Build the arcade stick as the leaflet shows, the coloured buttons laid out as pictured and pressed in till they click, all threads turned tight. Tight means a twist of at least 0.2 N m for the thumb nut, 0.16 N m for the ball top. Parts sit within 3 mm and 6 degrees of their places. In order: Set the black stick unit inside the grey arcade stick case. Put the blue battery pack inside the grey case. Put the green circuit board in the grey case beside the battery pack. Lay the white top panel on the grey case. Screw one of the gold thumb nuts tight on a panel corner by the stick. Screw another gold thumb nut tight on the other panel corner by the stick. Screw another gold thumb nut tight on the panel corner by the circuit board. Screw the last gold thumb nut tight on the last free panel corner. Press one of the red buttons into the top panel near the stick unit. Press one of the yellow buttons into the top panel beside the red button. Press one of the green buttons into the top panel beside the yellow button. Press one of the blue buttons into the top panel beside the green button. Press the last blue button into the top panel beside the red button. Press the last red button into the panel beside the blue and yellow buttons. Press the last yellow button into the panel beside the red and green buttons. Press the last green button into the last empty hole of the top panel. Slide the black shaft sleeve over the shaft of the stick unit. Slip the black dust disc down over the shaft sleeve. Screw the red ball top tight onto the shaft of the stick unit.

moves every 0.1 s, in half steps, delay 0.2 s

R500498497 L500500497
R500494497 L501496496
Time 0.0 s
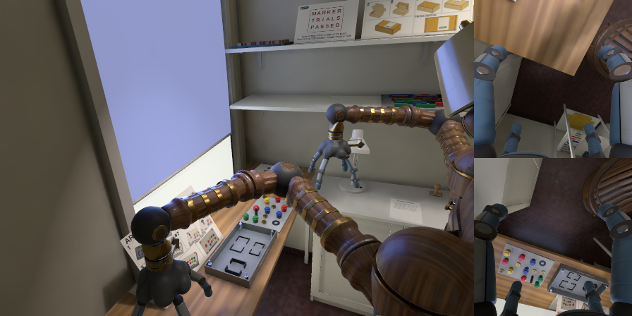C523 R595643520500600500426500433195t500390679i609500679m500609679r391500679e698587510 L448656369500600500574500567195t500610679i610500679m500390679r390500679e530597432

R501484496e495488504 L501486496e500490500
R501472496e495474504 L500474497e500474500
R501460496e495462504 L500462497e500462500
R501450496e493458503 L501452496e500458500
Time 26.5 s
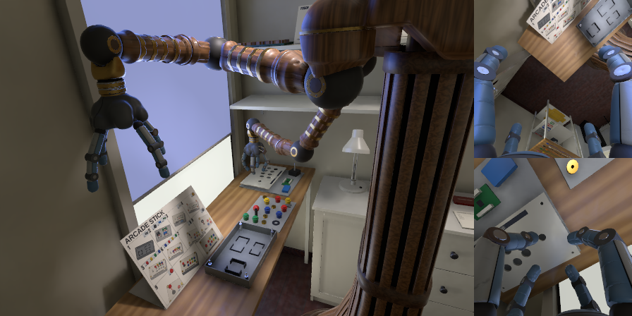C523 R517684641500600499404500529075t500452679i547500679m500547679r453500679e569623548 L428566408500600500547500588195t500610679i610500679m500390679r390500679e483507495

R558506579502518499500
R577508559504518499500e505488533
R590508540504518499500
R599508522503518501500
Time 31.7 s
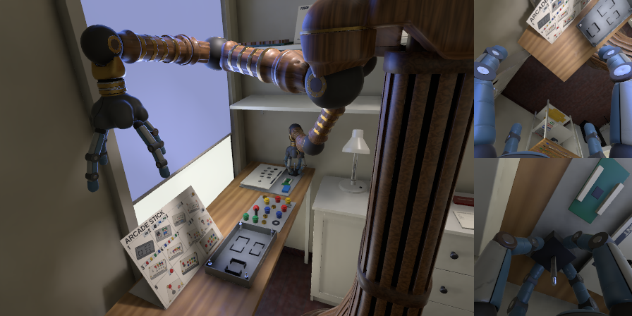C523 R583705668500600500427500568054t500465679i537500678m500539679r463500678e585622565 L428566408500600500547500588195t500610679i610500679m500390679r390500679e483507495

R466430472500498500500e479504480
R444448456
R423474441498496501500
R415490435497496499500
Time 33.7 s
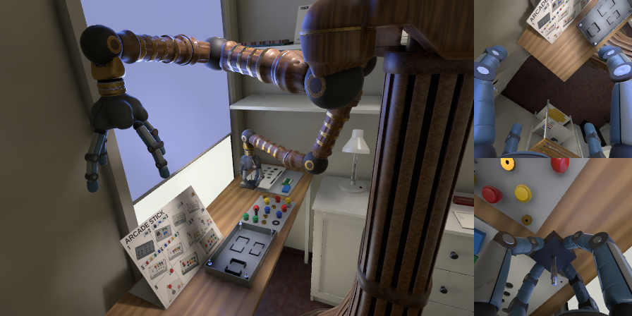C523 R506691605501600501419500559054t500465679i537500678m500539679r463500678e580631531 L428566408500600500547500588195t500610679i610500679m500390679r390500679e483507495

R445498412498496501500
R449498407498496501500
R452498404498496501500e485498474
R456498404500496500500
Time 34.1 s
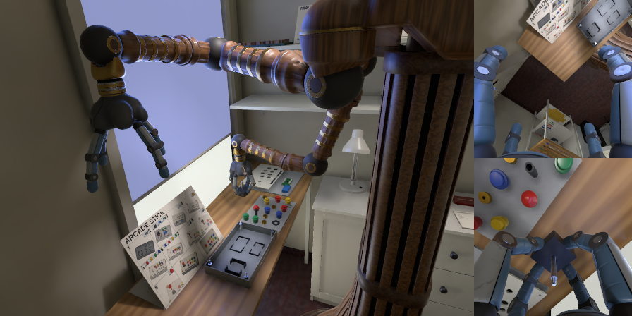C523 R493691586500600500418500557054t500465679i537500678m500539679r463500678e579631527 L428566408500600500547500588195t500610679i610500679m500390679r390500679e483507495

R460498402500496500500
R466496400498496501500
R470496399498496501500
R474498397498496501500
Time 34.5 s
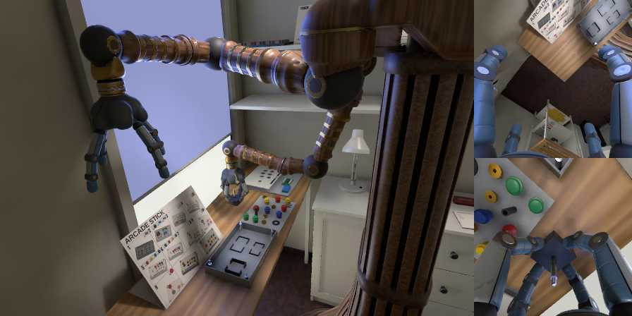C523 R483691564501600501416500554054t500465679i537500678m500539679r463500678e578631522 L428567408500600500547500588195t500610679i610500679m500390679r390500679e483507495

R478498396498496501500
R484498395498496501500
R490498396500496500500
R494498395500496500500
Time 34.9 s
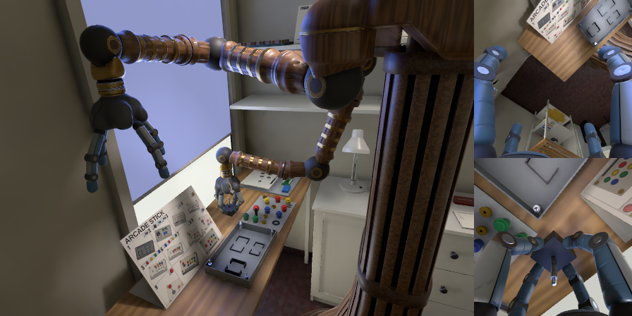C523 R477691542500600501414500552054t500465679i537500678m500539679r463500678e578631517 L428567408500600500547500588195t500610679i610500679m500390679r390500679e483507495

R498496395498496501500
R504496396498496501500
R508498395497496499500
R513498394497496499500
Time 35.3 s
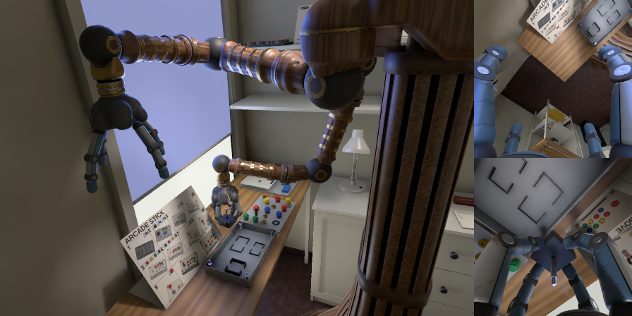C523 R475691519500600501413500549054t500465679i537500678m500539679r463500678e579631513 L428567407500600500547500588195t500610679i610500679m500390679r390500679e483507495

R517498397498496501500
R521498396498496501500
R525498398500496500500
R527498397500496500500
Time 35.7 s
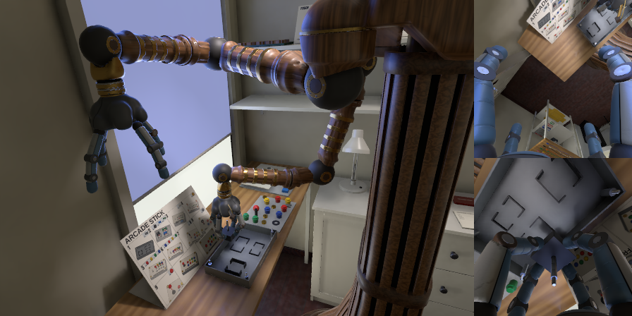C523 R477691495500600501412500547054t500465679i537500678m500539679r463500678e580632509 L428567407500600500547500588195t500610679i610500679m500390679r390500679e483507495

R526500400497496499500
R521508410497496499500
R518518427t500512495i482501492m499481493
R511528459
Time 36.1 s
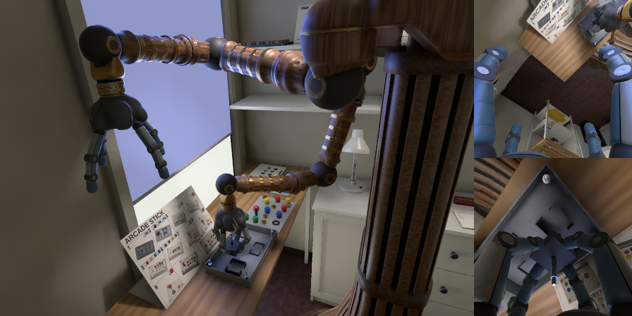C523 R482691473500600501410500544054t500465679i537500678m500539679r463500678e581631505 L428567407500600500547500588195t500610679i610500679m500390679r390500679e483507495

R505532487
R503520501
hold
R504498502
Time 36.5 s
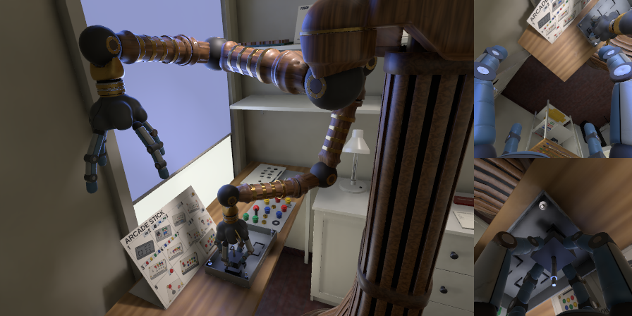C523 R484698465501600501410500544054t500465679i537501678m500539679r463500678e581631502 L428567407500600500547500588195t500610679i610500679m500390679r390500679e484507495

hold
hold
hold
R502498503
hold
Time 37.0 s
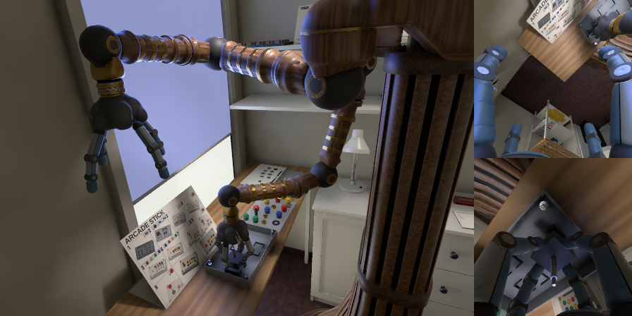C523 R484698465500600500410500544054t500465679i537501678m500539679r463500678e581631503 L428567407500600500547500588195t500610679i610500679m500390679r390500679e483507495

hold
hold
R504504502500498500500
R504512502
R504514502
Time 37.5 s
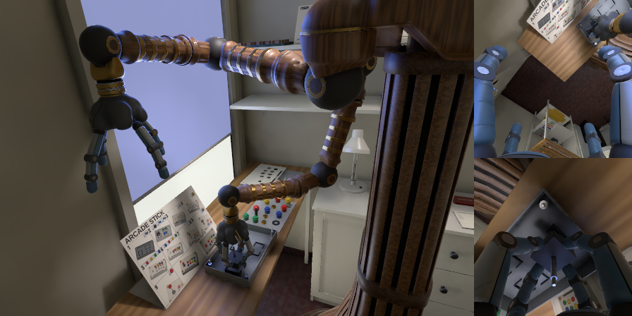C523 R484698465500600500410500544054t500465679i537501678m500539679r463500678e581631503 L428567407500600500547500588195t500610679i610500679m500390679r390500679e484507495

R503512501i483499492r518501492
R503512501
R503512501
R503506501
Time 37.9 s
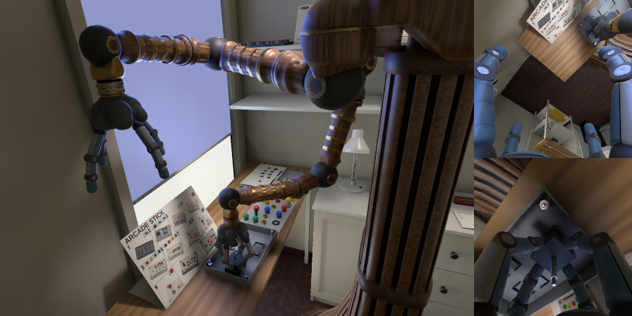C523 R484701465501600500410500543054t500465679i537501678m500539679r463500678e581631503 L428567407500600500547500588195t500610679i610500679m500390679r390500679e484507495

hold
hold
R503504501
R503510501
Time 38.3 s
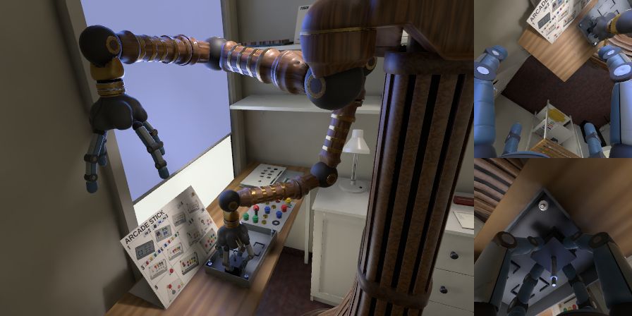C523 R484703465500600500410500543054t500465679i537500678m500539679r463500678e581631503 L428567407500600500547500588195t500610679i610500679m500390679r390500679e484507495

R503512501
R503510501
hold
hold
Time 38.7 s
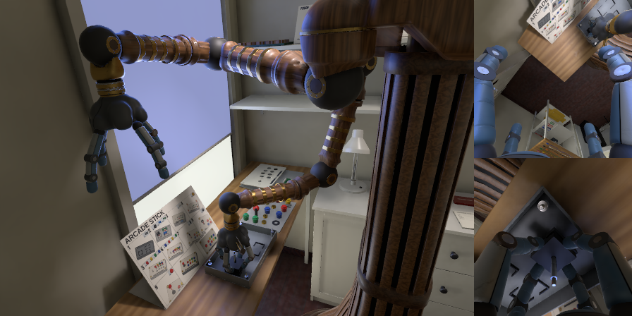C523 R484706465501600500410500543054t500465679i537500678m500539679r463500678e581631503 L428567407500600500547500588195t500610679i610500679m500390679r390500679e484507495

R503500501
hold
R503502501t500509497i487500495m500485495r514501495
Rt500503499i496500499m500495499r505500499
Rt500499500i501500500m500501500r499500500
Rt500499500i501500500m500501500
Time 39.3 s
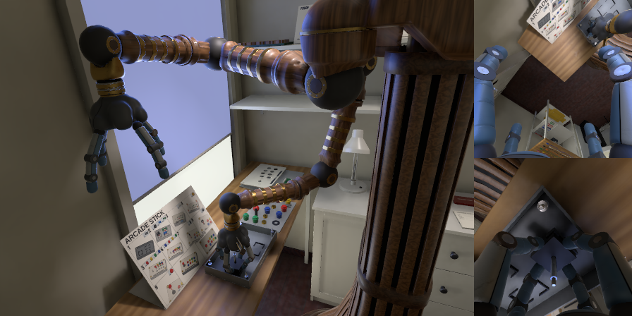C523 R484706465500600499410500543054t500465679i536500678m500539679r462500678e582631503 L428567407500600500547500588195t500610679i610500679m500390679r390500679e483507495

Rt500498499i502500499m500502499r498500499
Ri503500500m500502500r498500500
Rt500493500i508500500m500505500r495500500
Ri510500501r495500500
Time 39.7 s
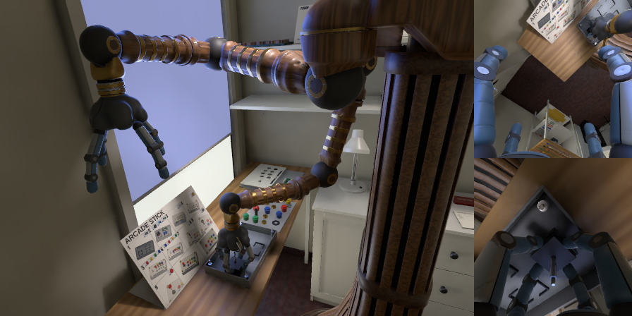C523 R484706465500600499410500543059t500463679i537500678m500541679r460500679e582631503 L428567407500600500547500588195t500610679i610500679m500390679r390500679e483507495

Ri512500501m500502500r497500500
Ri513500502
R502496496i513499502
R502480496i514499502
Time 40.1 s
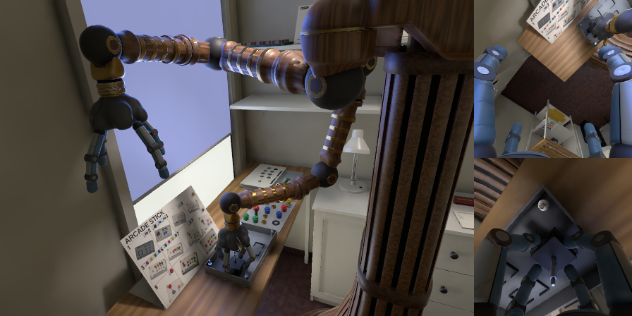C523 R484706466500600499410500543069t500456679i539500677m500545679r456500679e582631503 L428567408500600500547500588195t500610679i610500679m500390679r390500679e483507495

R502462499i511499502
R501442502
R501432509i495500500e496498491
R499430534500504500500i492501500
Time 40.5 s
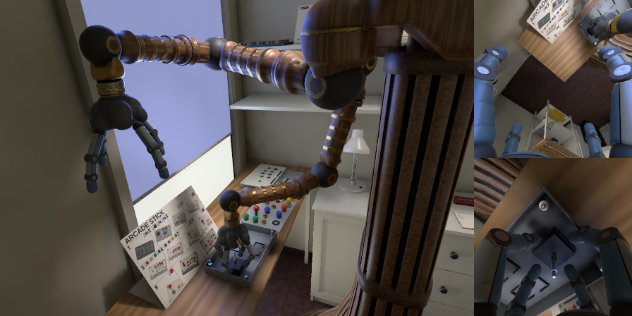C523 R484702465500600500410500543069t500456679i552500679m500545679r456500679e582631503 L428567407500600500547500588195t500610679i610500679m500390679r390500679e483507495

R498436562500508500500t500498500i494501499m500502500r498500500
R495458588502510499500
R493484604502512499500t500498500
R493498611502514499500
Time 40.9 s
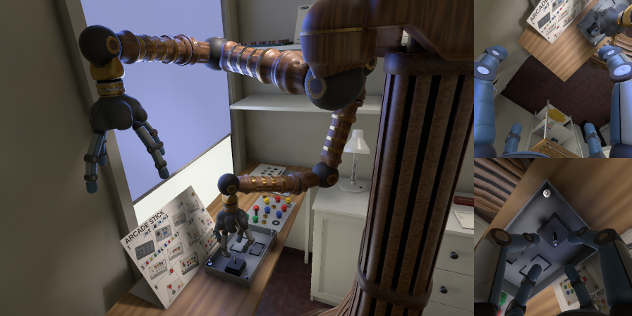C523 R483687472499600499411500545070t500455679i547500679m500545679r455500679e583632504 L428567407500600500547500588195t500610679i610500679m500390679r390500679e484507495

R495498610502514499500
R498498610500512500500
R502500610500512500500
R509500610502514499500
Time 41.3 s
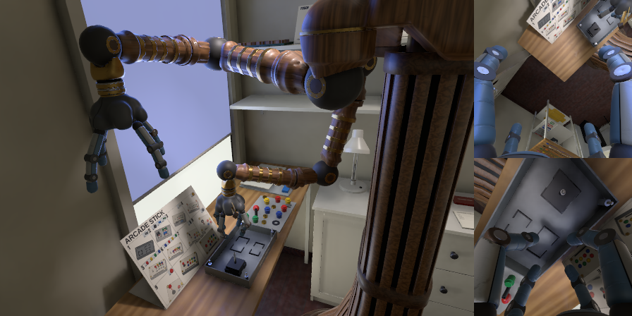C523 R482685495500600500416500554074t500453679i546500679m500547679r454500679e584633509 L428567408500600500547500588195t500610679i610500679m500390679r390500679e483507495

R514498609503514501500
R518498609501514502500
R522498606500514500500
R528498605502512499500
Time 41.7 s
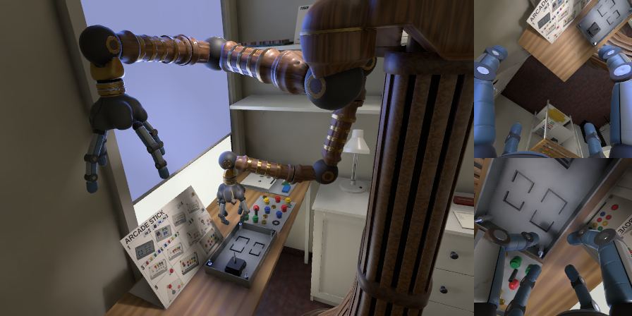C523 R483685519500600500421500562074t500453679i546500679m500547679r454500679e586633513 L428567407500600500547500588195t500610679i610500679m500390679r390500679e483507495

R532500604503512501500
R538500602503514501500
R543500602502514499500
R546498597500512500500
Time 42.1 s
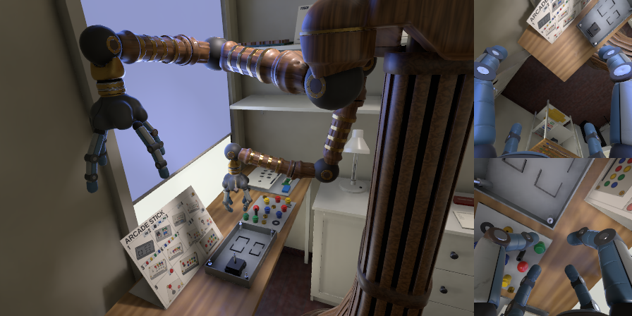C523 R489685543500600500428500569074t500453679i546500679m500547679r454500679e588634518 L428567408500600500547500588195t500610679i610500679m500390679r390500679e483507495

R551498596500512500500
R555498591503514501500
R556500583503512501500
R552500569502510499500
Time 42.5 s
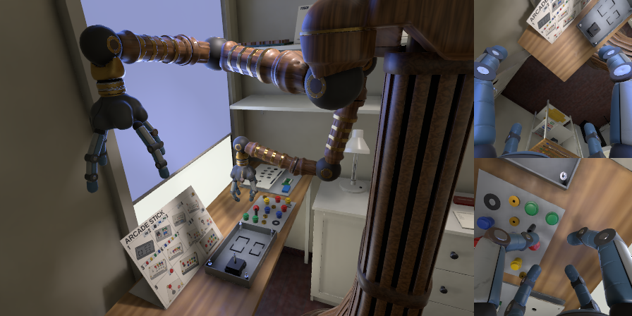C523 R498685565500600499435501576074t500453679i546500679m500547679r454500679e591634521 L428566408500600500547500588195t500610679i610500679m500390679r390500679e483507495

R545498556502510499500
R552498559502510499500
R562498567500510500500
R573500571500512500500
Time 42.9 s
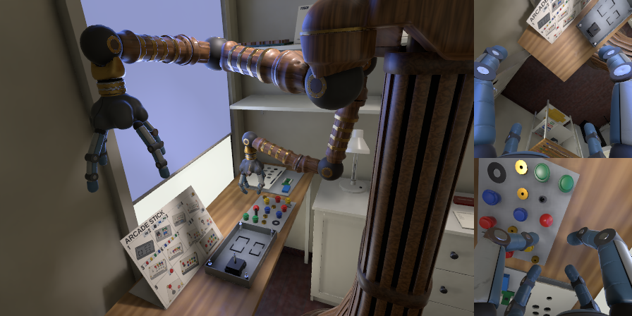C523 R510685581500600500442500581074t500453679i546500679m500547679r454500679e595635523 L428566408500600500547500588195t500610679i610500679m500390679r390500679e483507495

R580500571502514499500
R585498568502514499500
R589498563502512499500
R591500559502512499500
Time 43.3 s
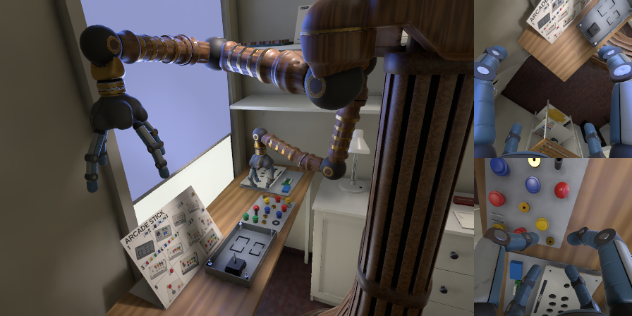C523 R525686596500600500449500586074t500453679i546500679m500547679r454500679e599635525 L428566408500600500547500588195t500610679i610500679m500390679r390500679e483507495

R593500555502514499500
R591510552500514500500
R586524548500512500500
R566546537502508499500
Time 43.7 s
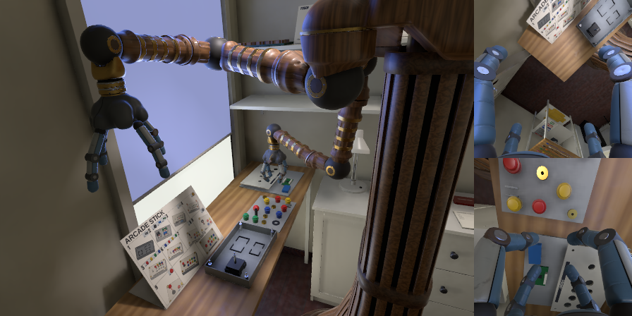C523 R545686609500600500458500591074t500453679i546500679m500547679r454500679e604636526 L428566408500600500547500588195t500610679i610500679m500390679r390500679e483507495

R543564524502506499500
R521562510
R507548500
R501526497
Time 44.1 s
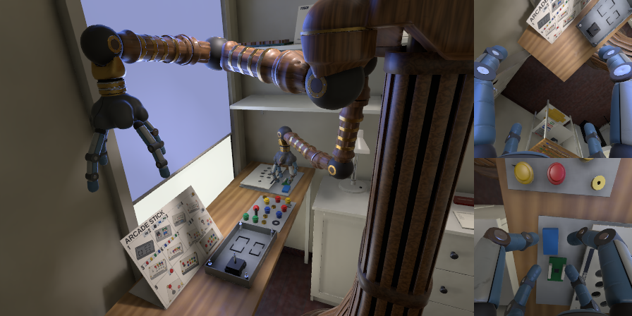C523 R559695618500600499464501593074t500453679i546500678m500547679r454500679e607636526 L428566408500600500547500588195t500610679i610500679m500390679r390500679e483507495

R501506497
hold
hold
hold
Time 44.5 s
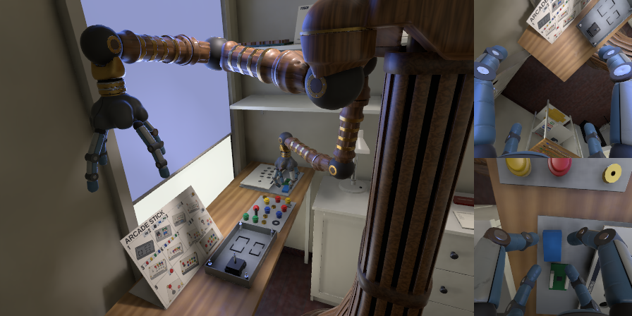C523 R560702618500600499465501594074t500453679i546500678m500547679r454500679e608636525 L428566408500600500547500588195t500610679i610500679m500390679r390500679e483507495

hold
R501498497
R499498496
hold
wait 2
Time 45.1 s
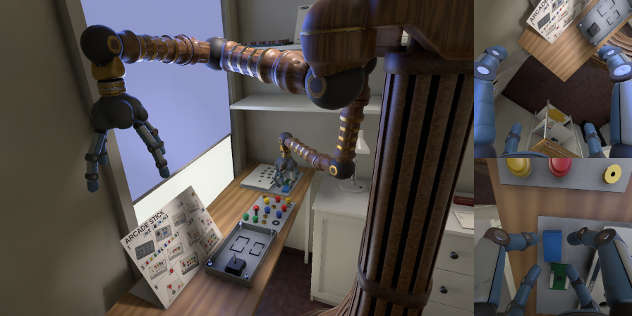C523 R560702618500600500465500594074t500453679i546500678m500547679r454500679e608636525 L428566408500600500547500588195t500610679i610500679m500390679r390500679e483507495

R504512499
R504528499
R503532498
R502526499
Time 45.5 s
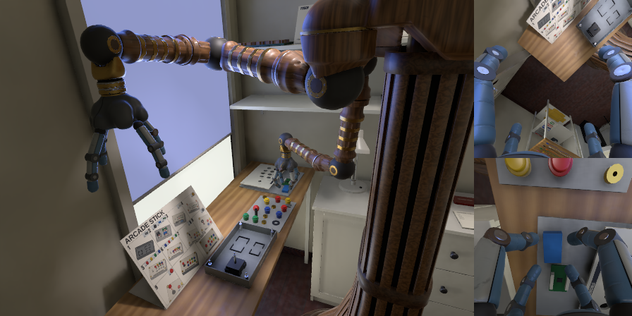C523 R560704618500600499465501594074t500453679i546500678m500547679r454500679e608636525 L428566408500600500547500588195t500610679i610500679m500390679r390500679e483507495

R502516499
hold
hold
Rt500503500i498500500m500497500r503500500
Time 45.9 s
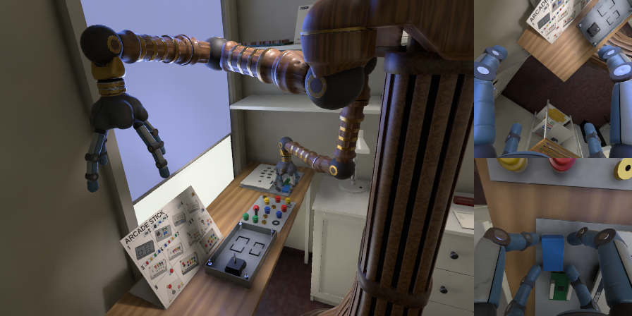C523 R561709618500600499465501594074t500453679i546500678m500547679r454500679e608636525 L428566408500600500547500588195t500610679i610500679m500390679r390500679e483507495

Rt500505500i496500500m500494500r505500500
Rt500505500
Rt500505500i496500500m500494500r505500500
Rt500505500i496500500m500494500r505500500
Rt500505500i496500500m500494500r505500500
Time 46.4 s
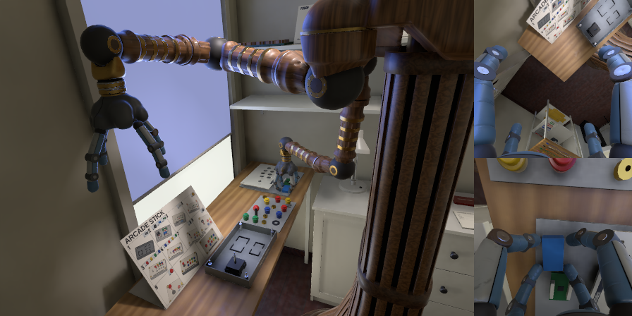C523 R561709618500600500465500594065t500458679i544500678m500542679r457500679e608636525 L428566408500600500547500588195t500610679i610500679m500390679r390500679e483507495

Rt500505500i496500501m500499500r501500500
Rt500501500i500499500m500498499r501500500
Rt500503498i496499498m500493497r506500498
Rt500506497i491499496m500488495r511500496
